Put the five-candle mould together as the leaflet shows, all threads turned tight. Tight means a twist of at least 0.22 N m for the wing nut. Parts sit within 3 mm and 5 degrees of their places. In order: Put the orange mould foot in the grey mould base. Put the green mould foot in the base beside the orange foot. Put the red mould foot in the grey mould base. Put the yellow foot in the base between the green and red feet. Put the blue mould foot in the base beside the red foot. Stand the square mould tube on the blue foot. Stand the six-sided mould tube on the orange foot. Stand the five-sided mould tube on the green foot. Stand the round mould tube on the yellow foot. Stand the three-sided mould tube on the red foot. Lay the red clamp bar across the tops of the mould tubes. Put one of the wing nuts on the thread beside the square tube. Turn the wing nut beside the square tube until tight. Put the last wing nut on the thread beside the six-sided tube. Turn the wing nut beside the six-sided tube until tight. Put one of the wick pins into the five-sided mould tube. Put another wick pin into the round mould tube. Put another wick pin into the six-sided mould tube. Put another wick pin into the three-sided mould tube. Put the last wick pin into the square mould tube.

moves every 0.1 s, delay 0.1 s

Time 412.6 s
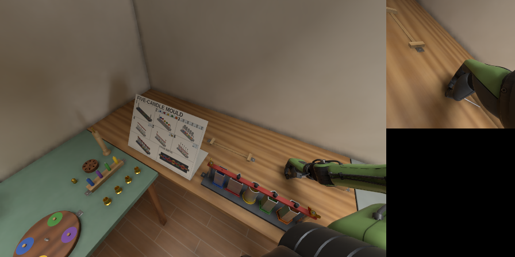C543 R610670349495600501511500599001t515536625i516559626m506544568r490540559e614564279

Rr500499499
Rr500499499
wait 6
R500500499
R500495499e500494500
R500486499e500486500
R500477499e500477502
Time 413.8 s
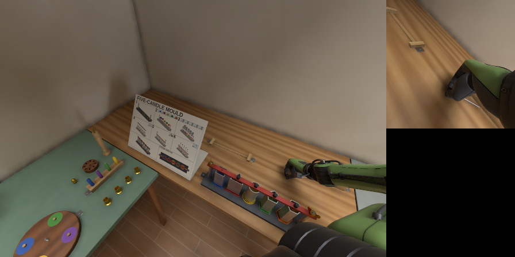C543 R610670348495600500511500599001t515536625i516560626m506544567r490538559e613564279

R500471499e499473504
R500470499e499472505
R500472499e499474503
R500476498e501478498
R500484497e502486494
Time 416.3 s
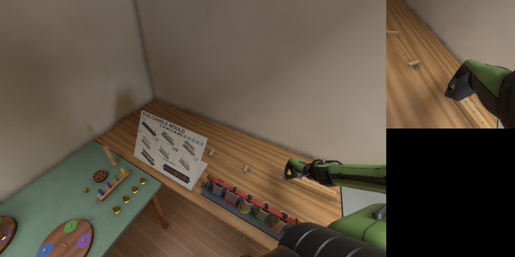C543 R609670349495600501511500599001t515536625i516560626m506544567r490538559e611565284

B537502561
R497500503 B540502566
B540502568
B537502562
B531502552
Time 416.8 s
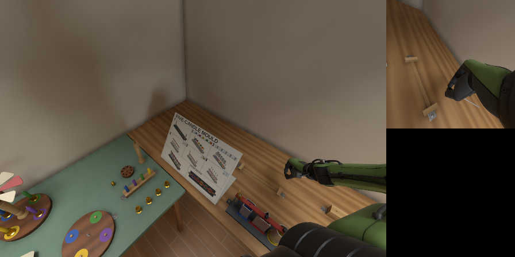C543 R609670348495600500511500599001t515536625i516560626m506544567r490538559e611564283

B522501537
B511500518
R502499496
R503499495
hold
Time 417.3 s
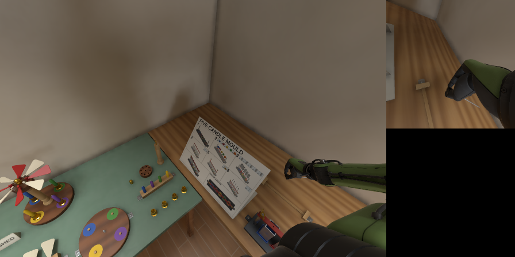C543 R610670348495600500511500599001t515536625i516560626m506544567r490538559e613564280

hold
hold
hold
hold
hold
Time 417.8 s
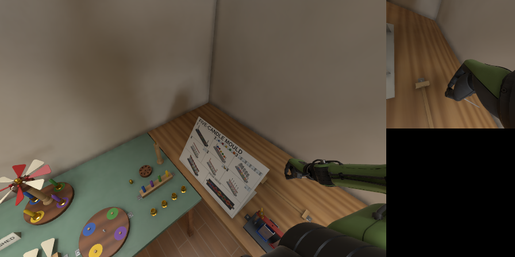C543 R610670348495600500511500599001t515536625i516560626m506544567r490538559e614564279

hold
hold
R496498501498499504500
R492496500496497509500
R488496497495496513500
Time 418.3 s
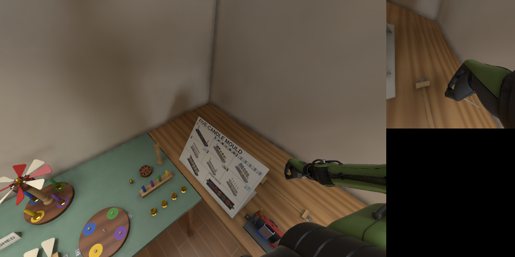C543 R609670348491600499510502599001t515536625i516560626m506544567r490538559e613563281

R486496493495495516500
R484496489495495518500
R483495486495496519500
R481494484495496519500
R480492483496495519500
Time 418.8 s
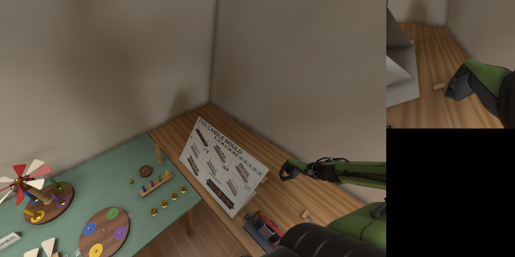C543 R600667343463592488500513599001t515536625i516560626m506544567r490538559e613564279

R481491483496495519500
R481490481496496519500
R481489480496496519500
R480488479497496518500
R481487478497496518500
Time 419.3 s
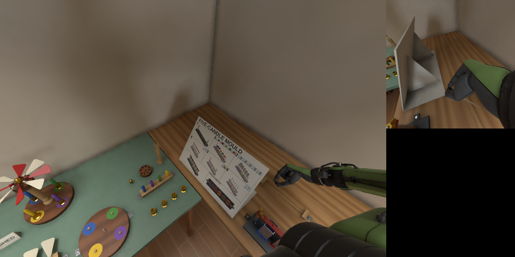C543 R589661333436574478487517598001t515536625i516560626m506544567r490538559e614568274

R482486477497496519500
R483485477496496519500
R484484477497496519500
R486483476497495519500
R488483475497495519500
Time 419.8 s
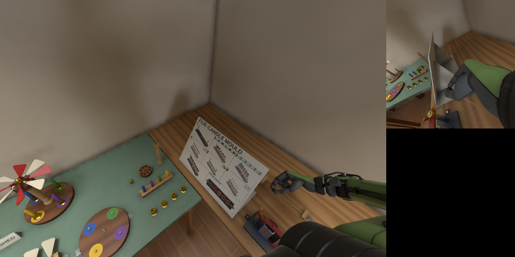C543 R579653320416545469473516595001t515536625i516560626m506544567r490538559e615574268

R489482474497495519500
R490482473498495519500
R493482472498495519500
R495482471498496519500
R497484472498496518500
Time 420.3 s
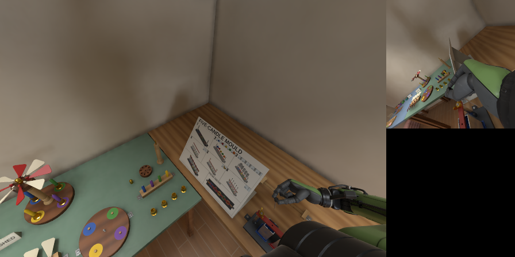C543 R574642306409514460461508592001t515536625i516560626m506544567r490538559e614580260

R498488474499497516500
R500494479499499511500
R500500484500501507500
R500501492
hold
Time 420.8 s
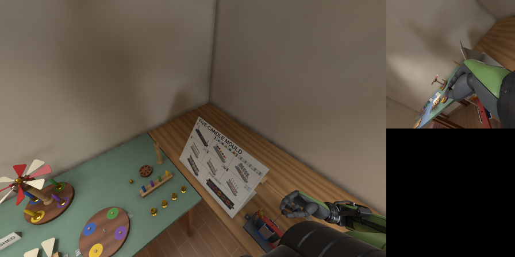C543 R574639296409498460460502591001t515536625i516560626m506544567r490538559e613585254

hold
hold
hold
R500500498499500501500
hold
